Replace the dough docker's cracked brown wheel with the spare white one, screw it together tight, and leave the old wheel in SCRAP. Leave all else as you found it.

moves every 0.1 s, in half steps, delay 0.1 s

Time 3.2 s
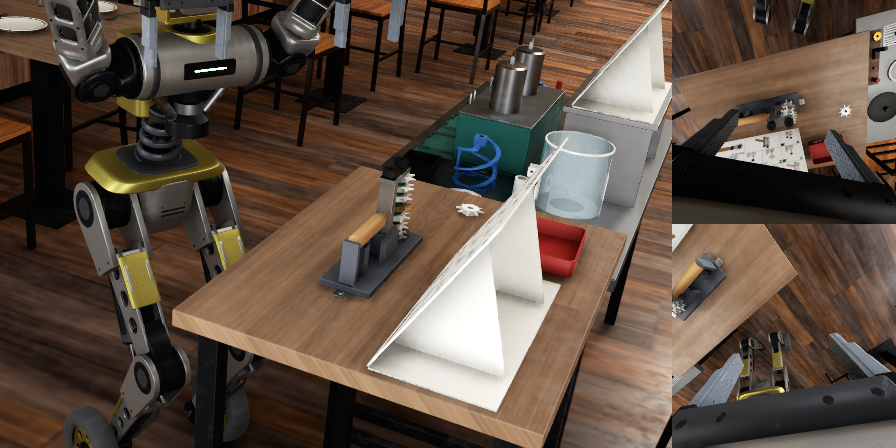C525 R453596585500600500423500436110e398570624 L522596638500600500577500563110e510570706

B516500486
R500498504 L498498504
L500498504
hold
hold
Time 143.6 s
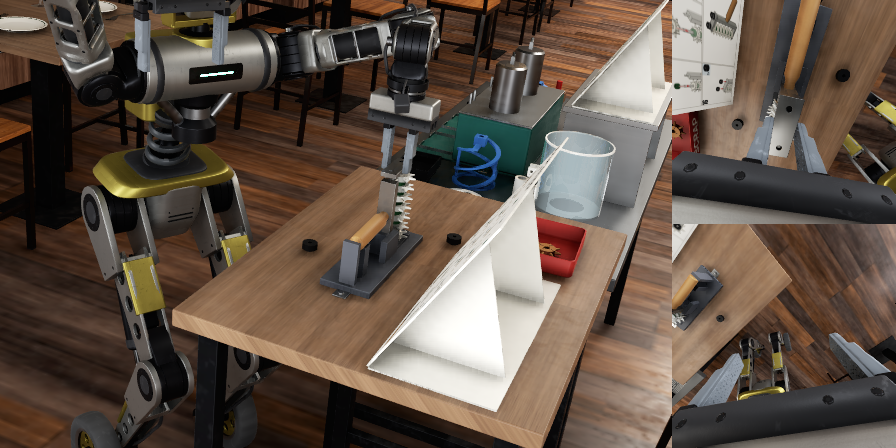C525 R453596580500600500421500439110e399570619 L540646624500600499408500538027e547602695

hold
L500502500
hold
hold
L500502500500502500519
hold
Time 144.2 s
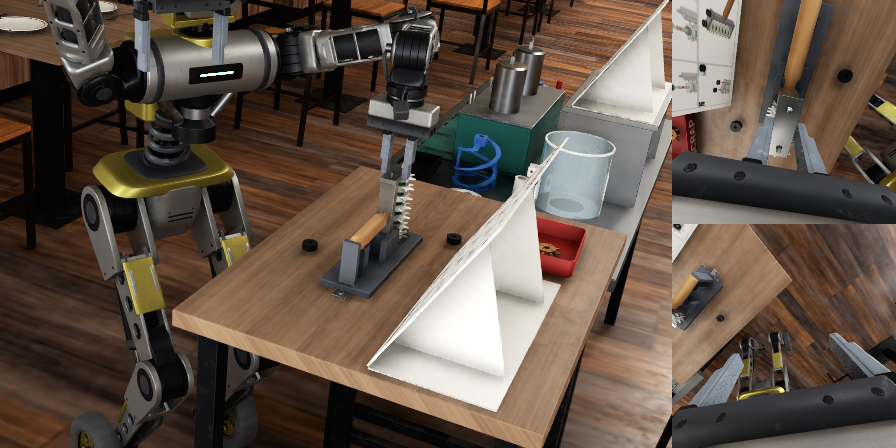C525 R453596580500600500421500439110e399570619 L540648624500600500408500538027e547603695

L500502500500500500500
hold
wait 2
L500474500
L496450500500500500496
L472440495500498500500
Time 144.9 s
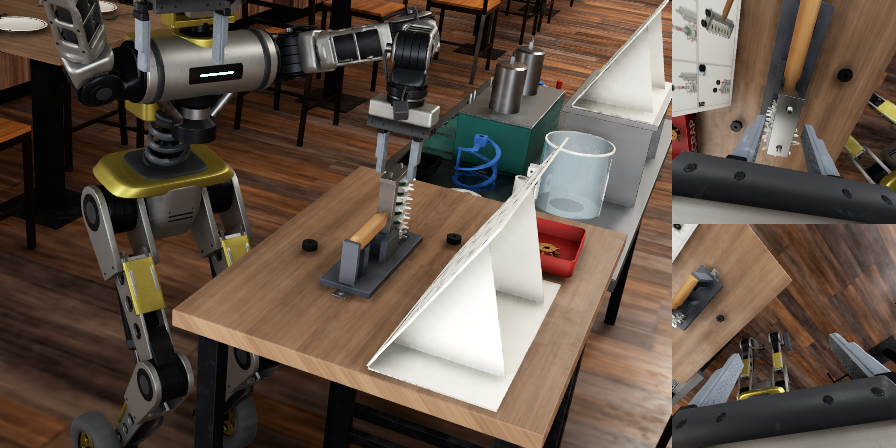C525 R453596580500600500421500439110e399570619 L540647624500600500408500538046e547603695

L444448489500496500500
L412476482500494500500
L387508479500494500500e464484467
L386540478500494500500
L402568480500494500500
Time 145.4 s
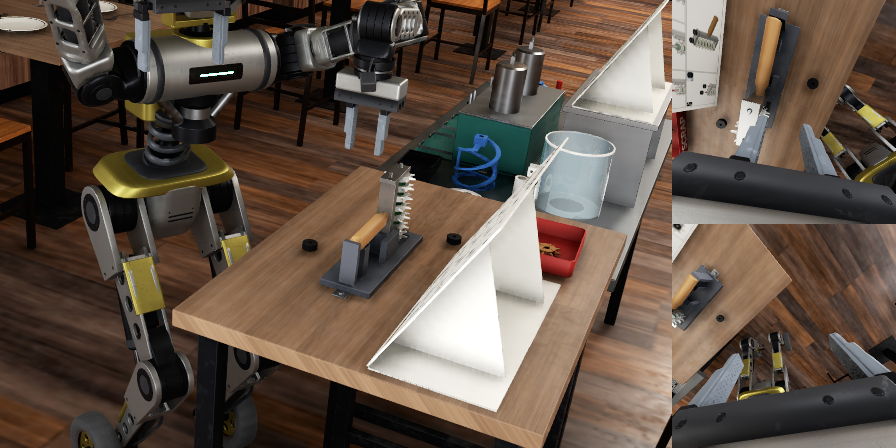C525 R453596580500600500421500439110e399570619 L521638620500600500406500535042e539596689

L436598486500494500500
L468614493500494500500
L487606499499496502500
L497584501499498502500
L502548501
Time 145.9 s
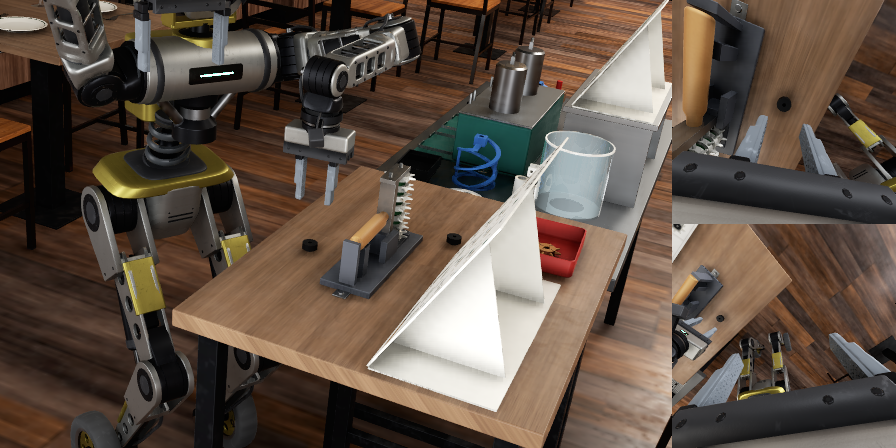C525 R453596580500600500421500439110e399570619 L505663617500600500405500530042e537605682

L500518500
L500504500
hold
hold
hold
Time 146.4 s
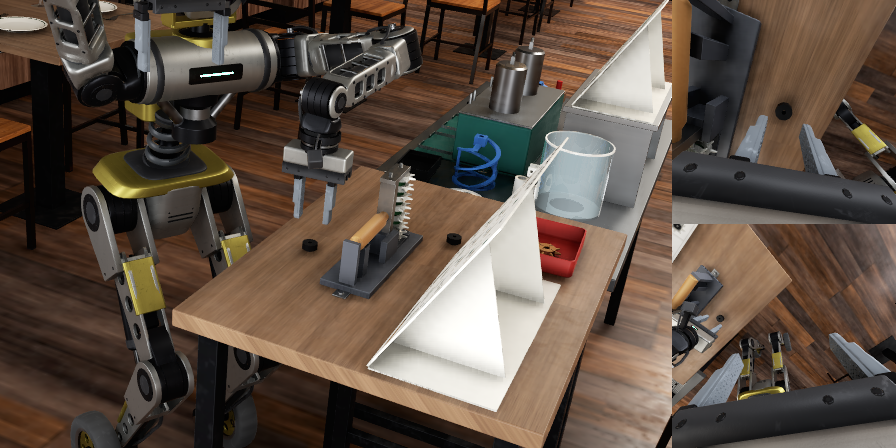C525 R453596580500600500421500439110e399570619 L506670617500600500404500529042e538608681

L501526498500498500500
L501554498
L500564500
L500556500500498500500
L500536500
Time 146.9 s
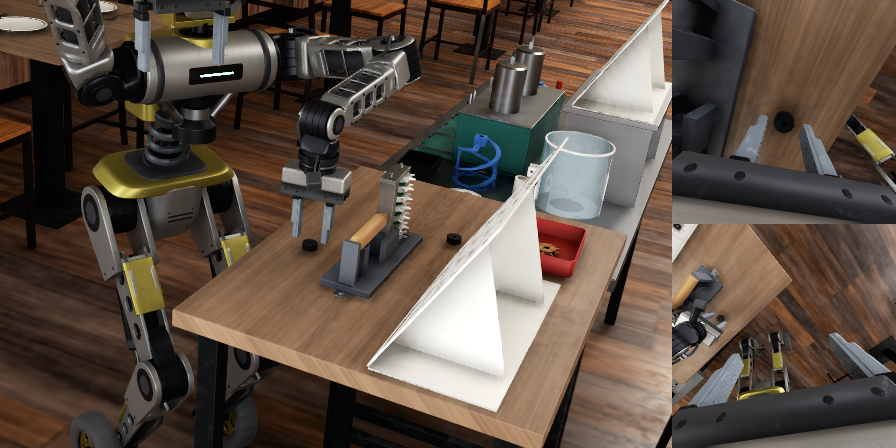C525 R453596580500600500421500439110e399570619 L506681617500600500404500528042e539613680

L500514500
hold
hold
L500500500500500500472
hold
hold
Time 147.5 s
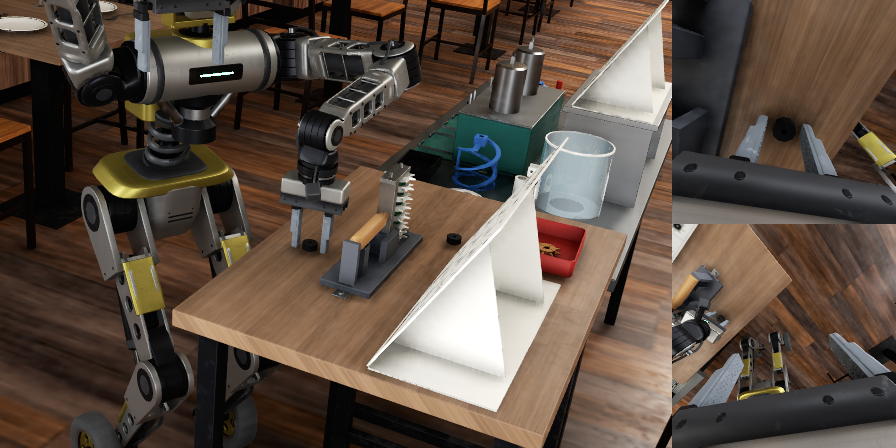C525 R453596580500600500421500439110e399570619 L506684617500600500404500528037e539615680

hold
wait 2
L500480500500492500500e496482500
L500458500500480500500
L500438500500450500500
L502422501500420500500
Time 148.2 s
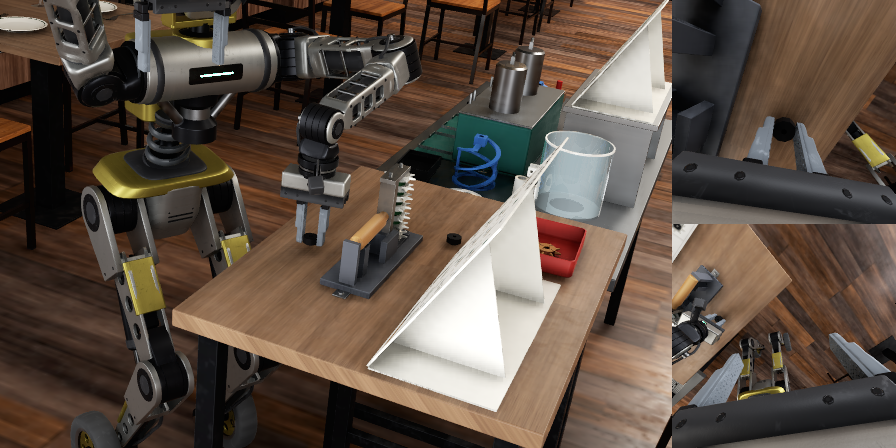C525 R453596580500600500421500439110e399570619 L506679617500600500402500521025e539612680

L502412501500406500500
L506412502500402500500
L513418505502400501500
L523424507502398501500
L536432513500398500500e497454529
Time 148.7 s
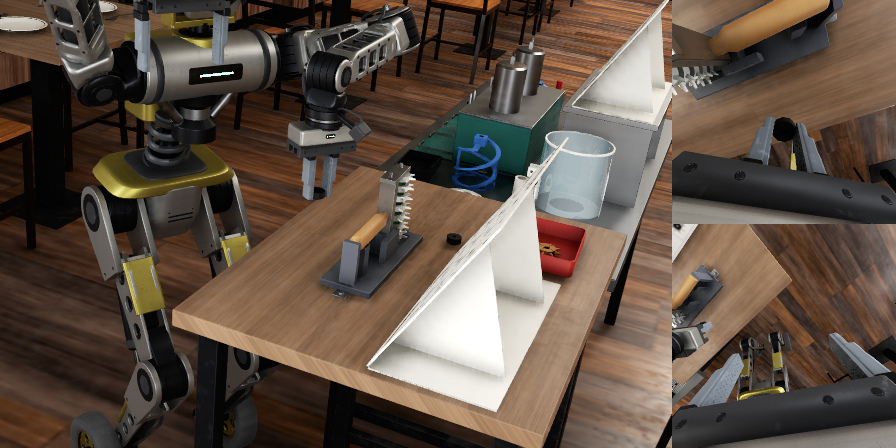C525 R453596580500600500421500439110e399570619 L507657618500600500421500439025e536599684

L547440518500400500500e499456532
L559446520500400500500
L566452523500400500500
L572458526500400500500
L575462527502400501500
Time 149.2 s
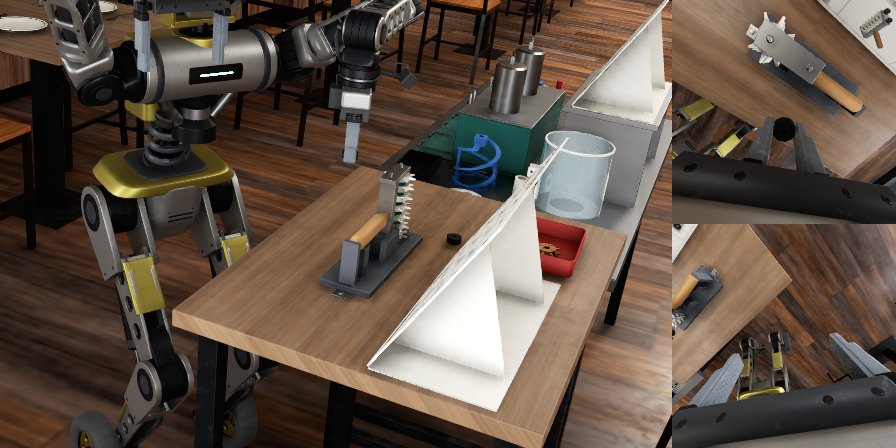C525 R453596580500600500421500439110e399570619 L521640622500600499505500400025e537588693

L566476523502406501500
L551492517500414500500
L532514511501426498500
L517526507501438498500
L506522502500462500500
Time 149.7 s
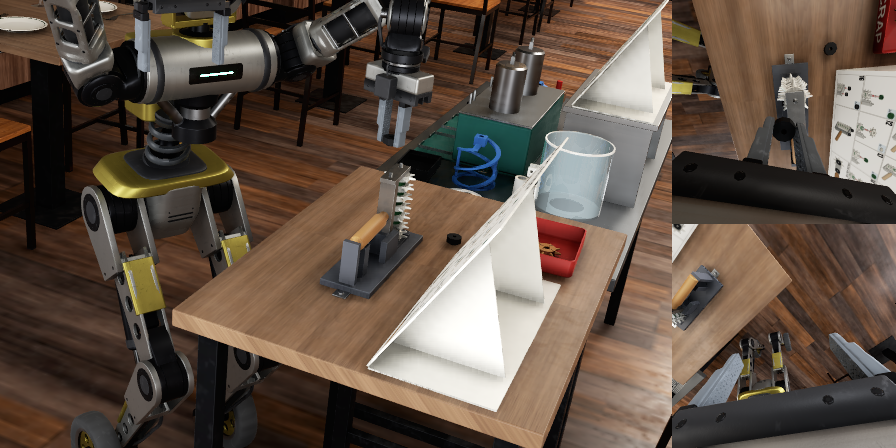C525 R453596580500600500421500439110e399570619 L537636628500600500579500438025e539585700

L502510501500486500500
L500504500
L500502500500500500500
hold
hold
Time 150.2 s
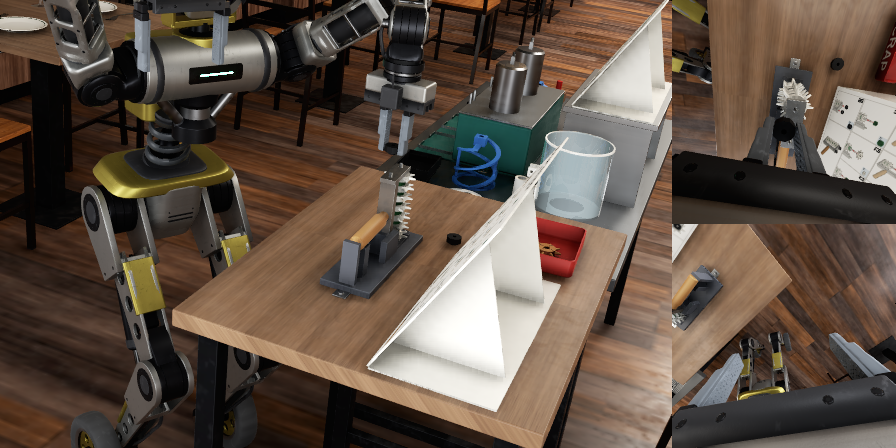C525 R453596580500600500421500439110e399570619 L537639628500600500588500453025e539585701

L509504504500490500500
L519506506500482500500
L521508507500482500500
L517508507500486500500
L511508505500492500500
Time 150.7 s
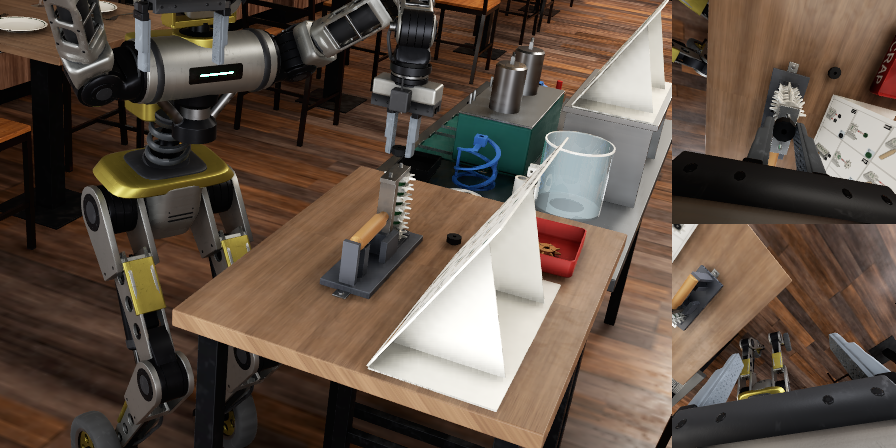C525 R453596580500600500421500439110e399570619 L541641630500600500593500463025e540586702

L506508500500496500500
L502514501500498500500e500498500
L500520500
L500514500
L500508500500506500500
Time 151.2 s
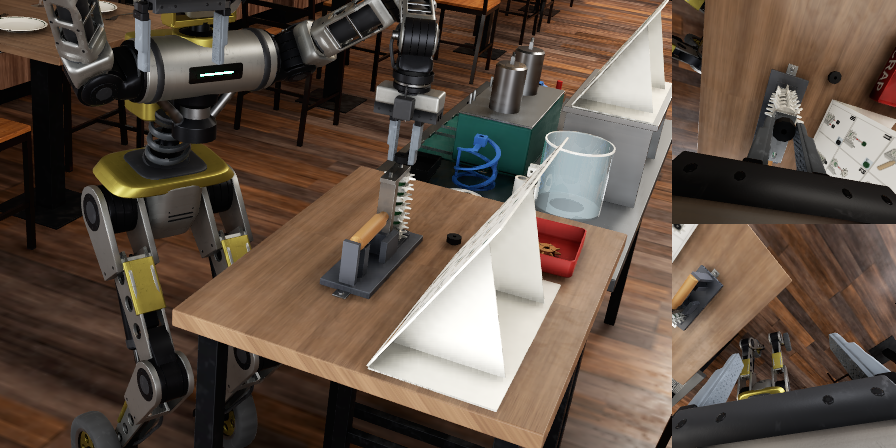C525 R453596580500600500421500439110e399570619 L542644630500600500594500466025e541586702

L500502500500544500500
L500502500500586500500
L500502500500606500500
L500502500500608500500
L500502500500608500500
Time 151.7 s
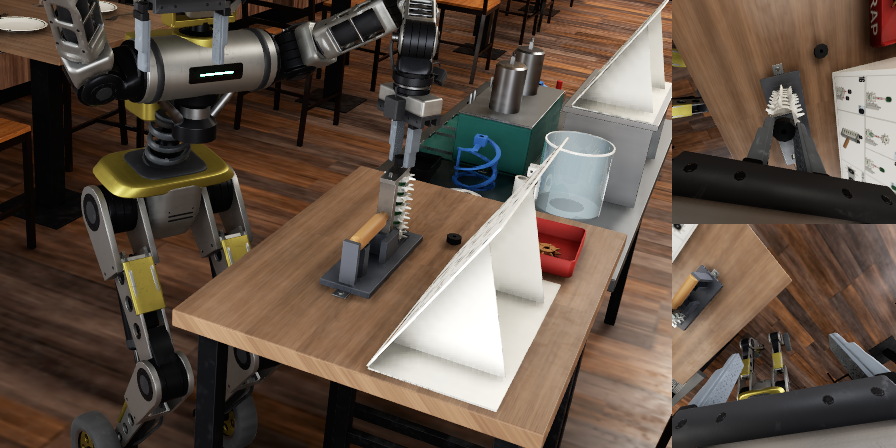C525 R453596580500600500421500439110e399570619 L542645630500600500555500416025e544589702

L500502500500608500500
L500502500500608500500e508514501
L500502500500608500500
L500502500500608500500
L500502500500608500500
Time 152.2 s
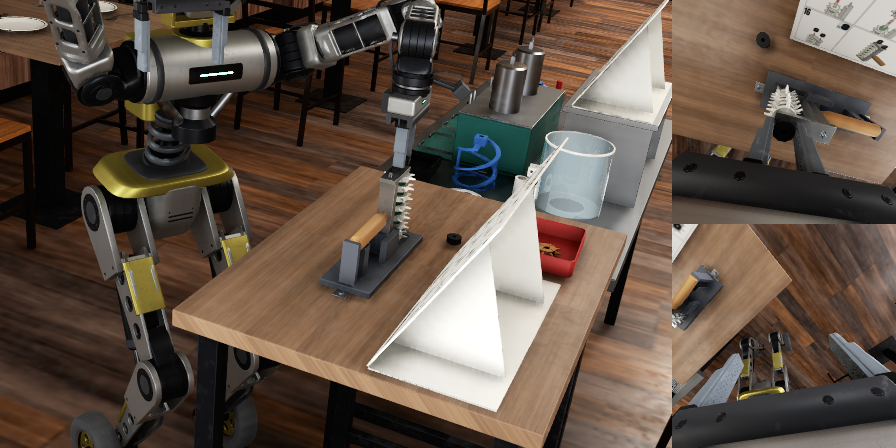C525 R453596580500600500421500439110e399570619 L542645630500600500457500410025e546594702

L500502500500608500500
L500502500500608500500
L500502500500608500500e504510500
L500502500500608500500
L500502500500608500500
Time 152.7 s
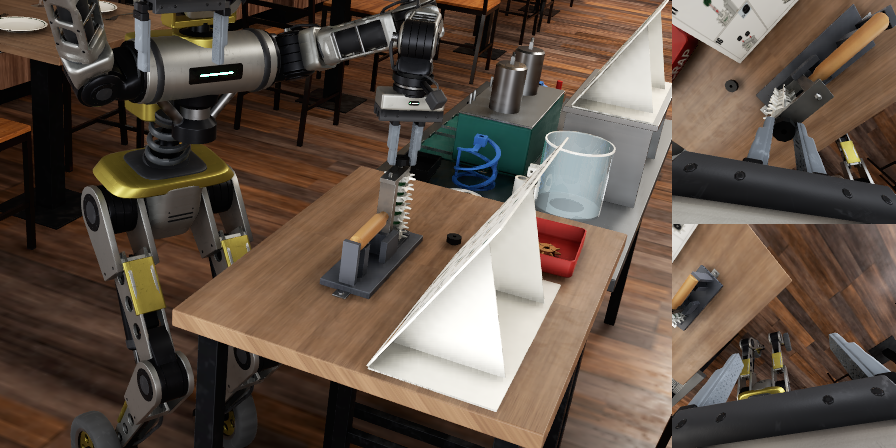C525 R453596580500600500421500439110e399570619 L542645630500600500400500501025e549599701

L500502500500608500500
L500502500500608500500
L500502500500608500500
L500502500500608500500e503508499
L500502500500608500500
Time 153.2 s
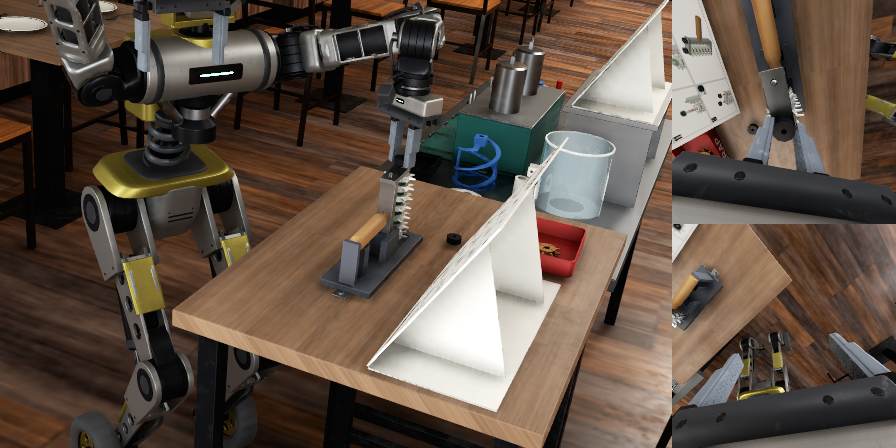C525 R453596580500600500421500439110e399570619 L542645630500600500440500580025e550602701

L500502500500608500500
L500502500500608500500
L500502500500608500500
L500502500500608500500
L500502500500608500500e502504501
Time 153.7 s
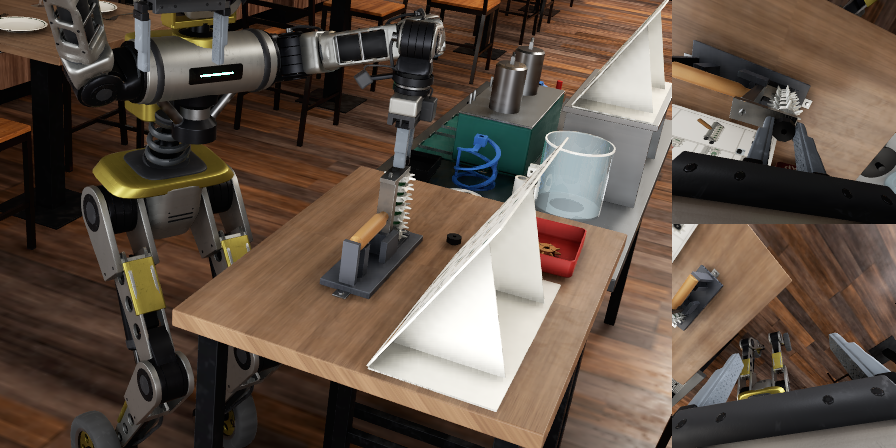C525 R453596580500600500421500439110e399570619 L542645630500600500538500592025e551605700

L500502500500608500500
L500502500500608500500
L500502500500600500500
L500502500500562500500
L500502500500522500500
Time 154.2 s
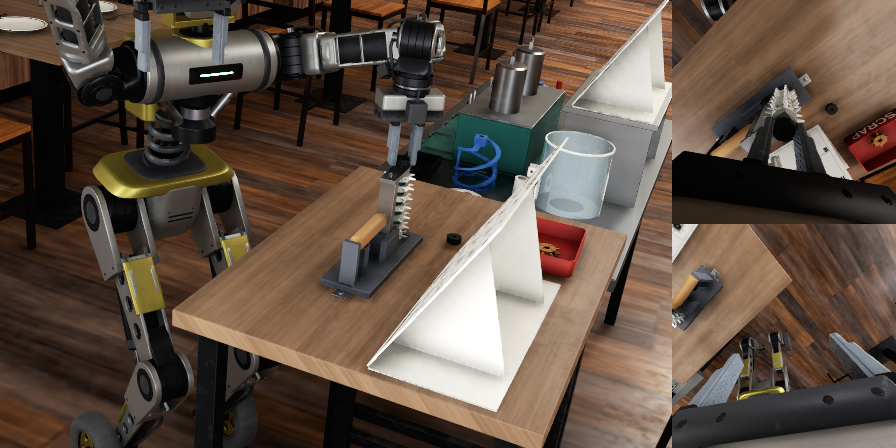C525 R453596580500600500421500439110e399570619 L542645630500600500598500522025e551607700

hold
hold
L500502500500500500510
L500502500500500500507
hold
